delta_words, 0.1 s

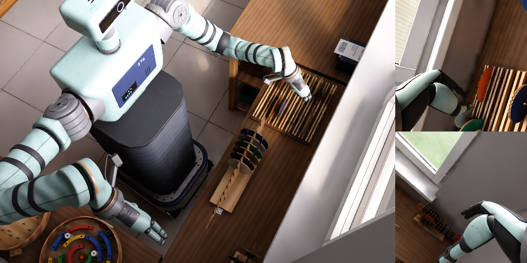R -168 812 141, 0 100 0, 82 0 -58, 81, tips 13 -10 103, 18 89 104, 3 90 105. L 300 1195 660, 23 95 20, -66 1 75, 5, tips 13 -27 104, 13 -52 106, 6 -37 62. Base. Camera 2091, -6 91 41, 100 7 0

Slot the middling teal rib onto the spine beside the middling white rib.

R tipaway 0 L right 30 down 6 away 27 ccw 9 open 1t500500500i500500500m500500500 B500500500
